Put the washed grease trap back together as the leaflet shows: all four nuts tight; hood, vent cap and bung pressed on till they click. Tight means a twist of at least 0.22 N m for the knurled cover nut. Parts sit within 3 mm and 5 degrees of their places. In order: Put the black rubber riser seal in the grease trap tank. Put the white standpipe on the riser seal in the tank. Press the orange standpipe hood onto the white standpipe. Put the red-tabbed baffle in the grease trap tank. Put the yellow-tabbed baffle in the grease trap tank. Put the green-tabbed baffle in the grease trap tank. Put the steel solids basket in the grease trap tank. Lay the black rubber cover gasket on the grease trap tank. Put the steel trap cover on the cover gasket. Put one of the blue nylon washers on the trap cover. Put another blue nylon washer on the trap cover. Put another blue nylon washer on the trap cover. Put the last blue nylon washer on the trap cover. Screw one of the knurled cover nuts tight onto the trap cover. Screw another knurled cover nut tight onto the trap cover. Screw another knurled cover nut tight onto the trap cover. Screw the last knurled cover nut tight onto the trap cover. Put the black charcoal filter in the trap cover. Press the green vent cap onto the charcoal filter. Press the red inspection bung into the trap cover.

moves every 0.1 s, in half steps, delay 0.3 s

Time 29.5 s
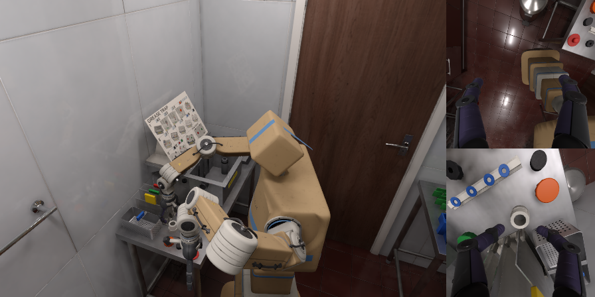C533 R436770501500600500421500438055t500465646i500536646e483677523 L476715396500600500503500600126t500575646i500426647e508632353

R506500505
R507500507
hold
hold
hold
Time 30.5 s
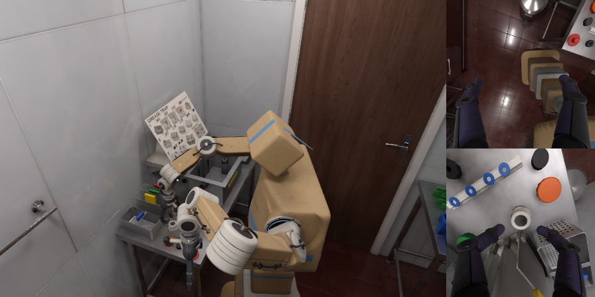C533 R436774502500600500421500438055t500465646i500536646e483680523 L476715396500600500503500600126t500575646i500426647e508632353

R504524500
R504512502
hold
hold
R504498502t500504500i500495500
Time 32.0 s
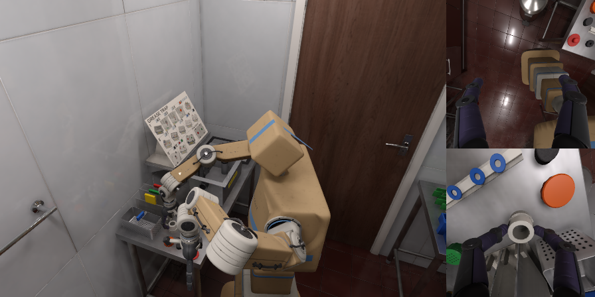C533 R436782502500600500421500438039t500472646i500528646e483687520 L476715396500600500503500600126t500575646i500426647e508632353

Ri500473490
R506496503t500520493i500472489
R506494503t500514496i500480494
R504486502t500508498i500488497
R506464501
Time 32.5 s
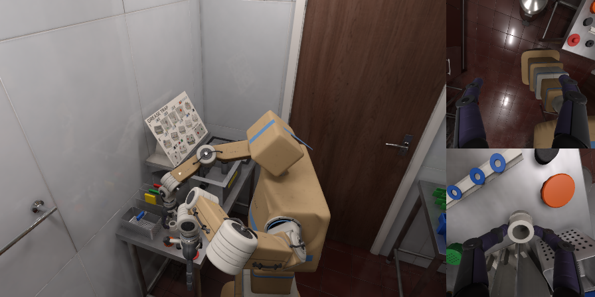C533 R436782502500600500421500438036t500474645i500526646e483687520 L476715396500600500503500600126t500575646i500426647e508632353

R514442495
R536430477
R559428465t500511497i500484496
R568428478t500513496i500481494
R566430504t500515496i500478493
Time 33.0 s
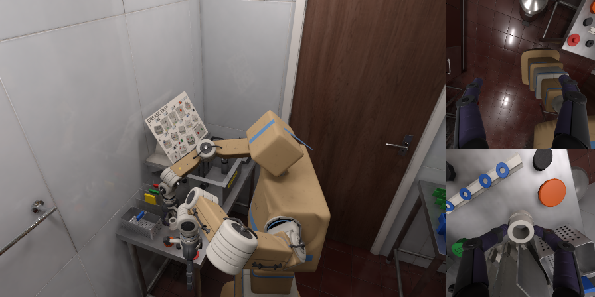C533 R439772499500600500421500438037t500473645i500526646e483678525 L476715396500600500503500600126t500575646i500426647e508632353

R546440542t500517495i500476492
R527450573t500519494i500473490e518458566
R524464570t500519493i500471489e519464556
R526476549
R518488522t500513496i500479493
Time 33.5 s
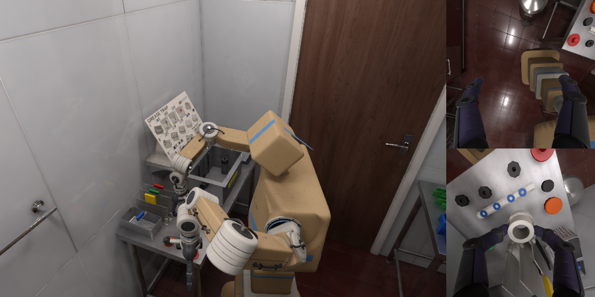C533 R452756504499600500421499438036t500474645i500526646e485666541 L476715396500600500503500600126t500575646i500426647e508632353

R507494507t500508498i500487497
hold
hold
hold
hold
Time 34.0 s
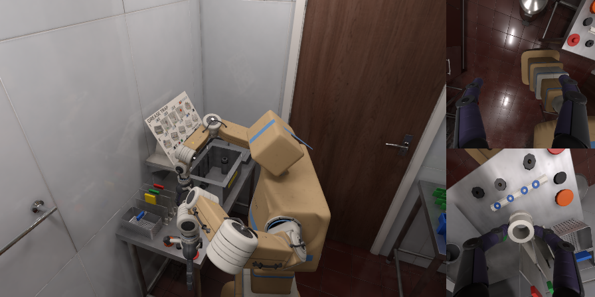C533 R455753510500600500421500438037t500474646i500527646e488663548 L476715396500600500503500600126t500575646i500426647e508632353

hold
hold
R502496500
hold
hold
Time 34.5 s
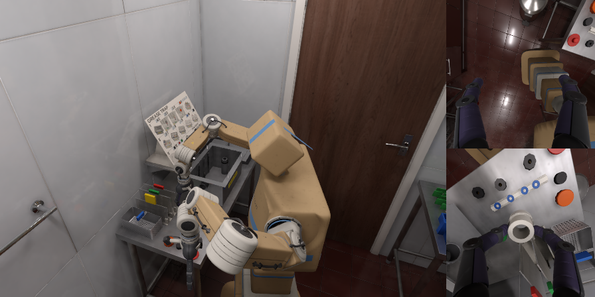C533 R455753510500600500421500438037t500474646i500527646e488663548 L476715396500600500503500600126t500575646i500426647e508631353

hold
R502494500 L502494500
R502484500e496506502 L502484500e486502497
R502470500e496504504 L504470500e479498492
R502458502e496492504 L504458502e478488494
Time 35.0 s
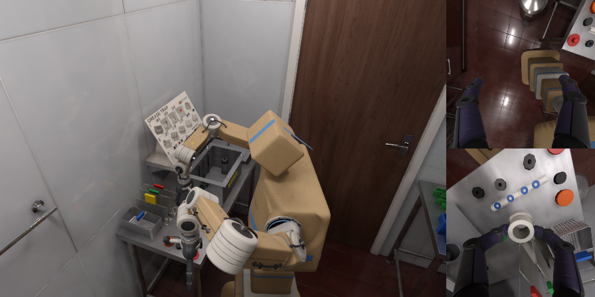C533 R455753510500600500421500438037t500474646i500527646e488662548 L476715396500600500503500600126t500575646i500426647e508631353

R504446502e498482502 L504446502e482480496
R504446500e498478500 L504446502e484476499
R504452500e496476496 L502452500e486474501
R502456500e496474496 L502458500e486474501
R502456500e498470496 L502456500e488472501
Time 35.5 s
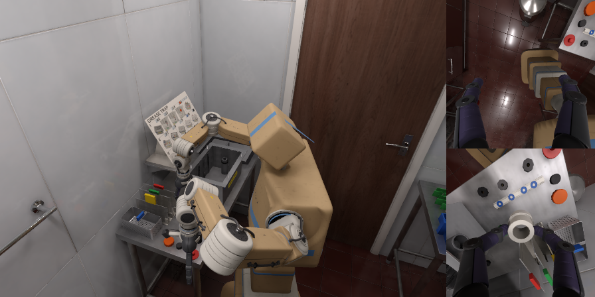C533 R455742510500600500421500438037t500474646i500527646e487659549 L476704396500600500503500600126t500575646i500426647e505628351

R504458500e499466494 L504456500e492468503
R504458500e499462494 L504458500e496464504
R504458500e499460494 L504458502e496462504
R504458500e498460496 L502458502e496460504
R504458500e498460496 L502456502e496458504
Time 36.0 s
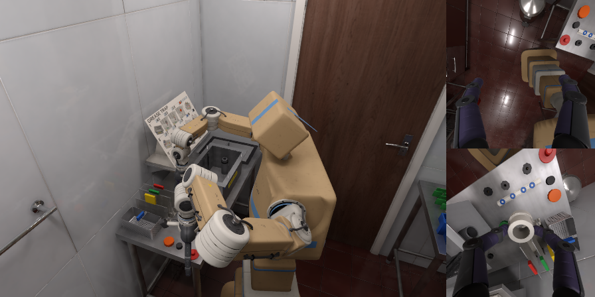C533 R455731510500600500421500438037t500474646i500527646e487651549 L476693396500600500503500600126t500575646i500426647e503619350

R502458500e498460496 L504458500e496458504
R502462500e499462494 L504462500e494460501
R502474500e498474496 L504476500e494474501
hold
R504496502
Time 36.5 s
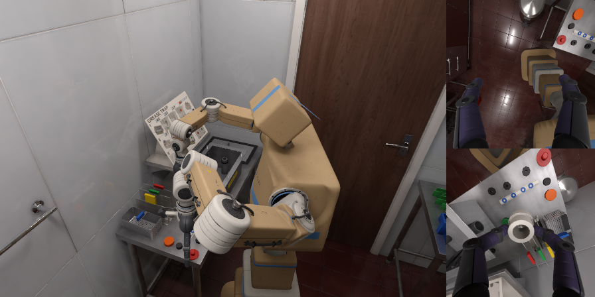C533 R455721510500600500421500438037t500474646i500527646e487640549 L476683396500600500503500600126t500575646i500426647e503608350

L502496500
hold
hold
B500499499
B501494491
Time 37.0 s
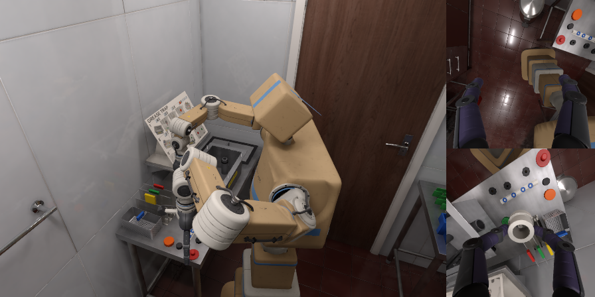C533 R455720510500600500421500438037t500474646i500527646e487639549 L476682396500600500503500600126t500575646i500426647e502607350

B503485477
B505475462
B507467449
B508459437
B508454429
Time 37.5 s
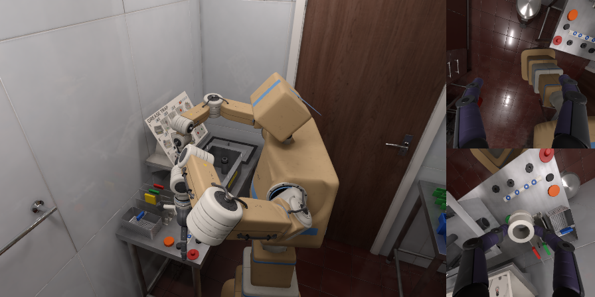C533 R457720521500600500418500443037t500474646i500527646e492639559 L472682406500600501509499600126t500575646i500426647e495607360

B508451425
B508451425
B508453427
B507456432
B507462442
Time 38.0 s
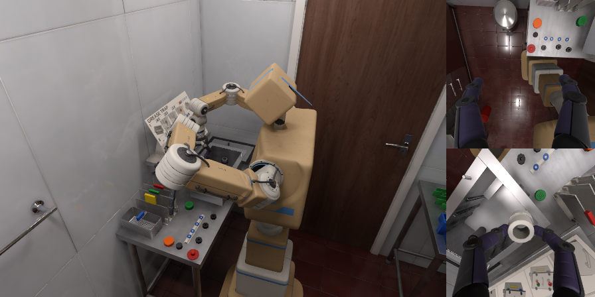C533 R475720569500600500406500465037t500474646i500527646e518639597 L460682455500600500534500594126t500575646i500426647e471607402

B506469453
B504479467
B502488482
hold
hold
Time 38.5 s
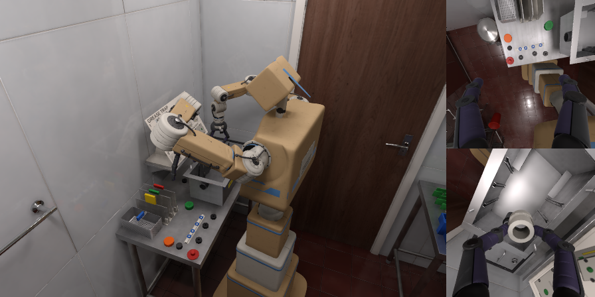C533 R497720602500600499401500484037t500474646i500527646e544639620 L460681493500600499552500586126t500575646i500426647e461607438

hold
hold
hold
hold
hold
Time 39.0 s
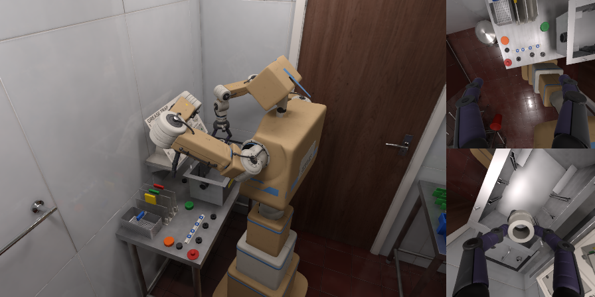C533 R498720603500600500401500485037t500474646i500527646e546639621 L460682493500600500552500585126t500575646i500426647e460607441

R504498500
R507506515500506500500e502502502
R509520533500512500500e507500507
R511542551500518500500e511496509
R516554564500522500500i500485496e513502511
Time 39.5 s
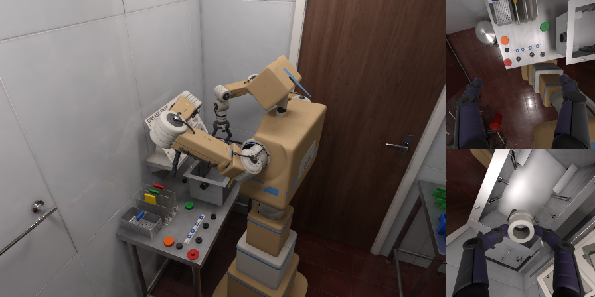C533 R498720604500600500401500487037t500474646i500527646e546639621 L460682493500600500552500585126t500575646i500426647e460607440

R524534570500524502500t500511497i500482494e522502518
R528508567500526502500t500513496i500479493
R524504548502520502500t500512497i500481494
R514514525502512500500t500508498i500487496
R507514511
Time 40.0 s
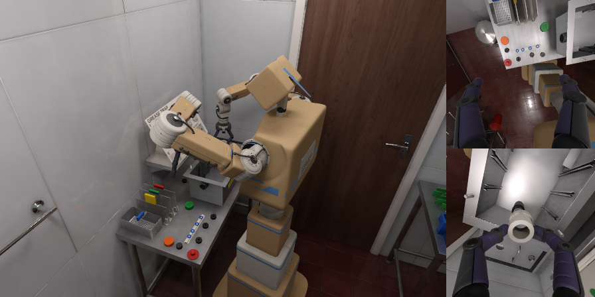C533 R503730622500600499400500508036t500474646i500526646e551639626 L460682494500600500552500585126t500575646i500426647e460607440

hold
hold
hold
hold
hold
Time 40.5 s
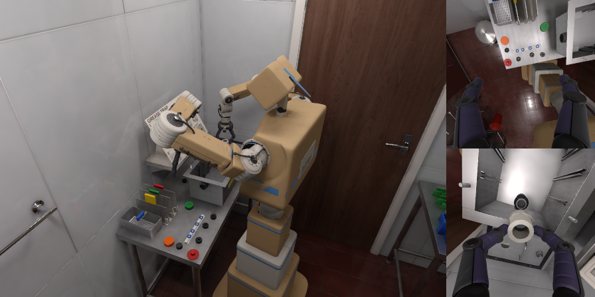C533 R504732624500600500401500512036t500473646i500526646e553640627 L460682494500600500552500585126t500575646i500426647e460607440

R499514484
R497536472
R499552470
R500556480
R501550490
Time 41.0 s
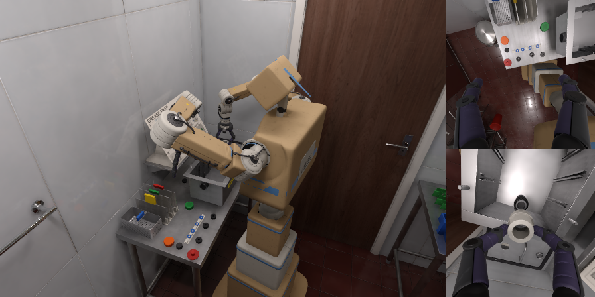C533 R503736621500600500401500511036t500473646i500526646e551643626 L460682494500600500552500585126t500575646i500426647e460607440

R502540496t500510497i500486496
R502526498t500509498i500487497
R504516498
R504514498
R502514498
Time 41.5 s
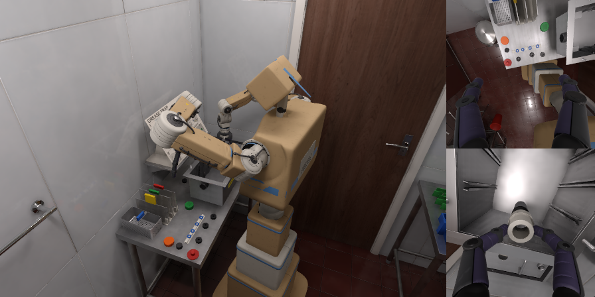C533 R503748619501600500401501512036t500473646i500526646e549651624 L460682494500600500552500585126t500575646i500426647e460607440

R502514498
R502516500
R504518500
R504518498
R502510498
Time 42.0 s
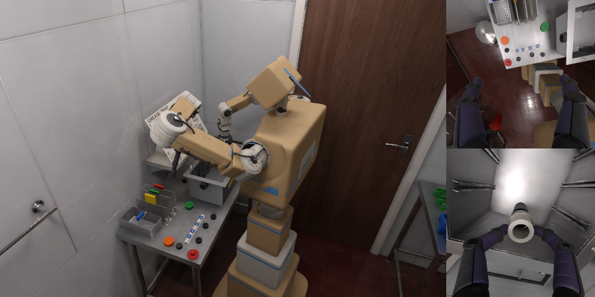C533 R503753619500600500401500511037t500474646i500527646e548654623 L460682494500600500552500585126t500575646i500426647e460607440

hold
Rt500511497i500484495
Rt500513496i500481494
Rt500510497i500484496 L502502500t500495500i500506500
Rt500504499i500495499 L498516498500496500500t500488500i500512500e498504504
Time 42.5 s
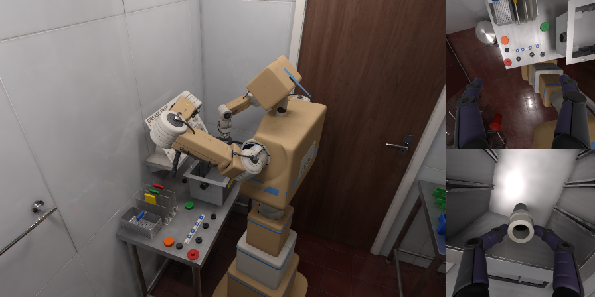C533 R503755619500600500401500512036t500474646i500526646e548656623 L460682493500600500552500585126t500575646i500426647e460607440

R502496498t500499500i500501500 L492536497500490500500t500488500i500512500e496504504
Rt500497500i500504500 L488566497500488500500t500490500i500511500e493508505
R502492498t500495500i500505500 L488590495500486500500t500493500i500511500e485524511
R502470498t500491500i500509500 L488600495502488502500t500495500i500511500e475544514
R504442496t500493500i500507500 L488604495502488502500t500495500i500511500e468558515
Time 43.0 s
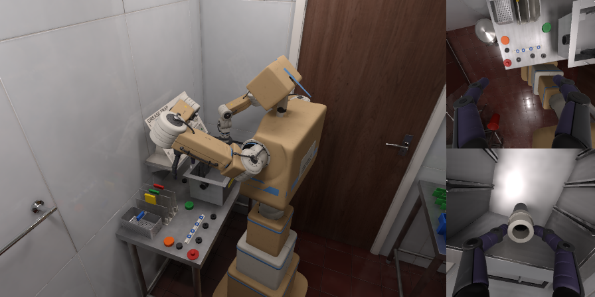C533 R503755619500600500401500512041t500471646i500529646e548656623 L458692493501600499546500589104t500561646i500440647e460608441

R513418487t500496500i500504500e513446513 L486604495502486500500t500494500i500511500e468564517
R522404476e519440516 L483604492502486500500t500493500i500511500
R522394478e517434510 L479604490502486502500t500492500i500504500
R515392485e516424503 L475604488502484502500t500492500i500505500
R509390495e511412493 L469600485502480502500t500492500e484578504
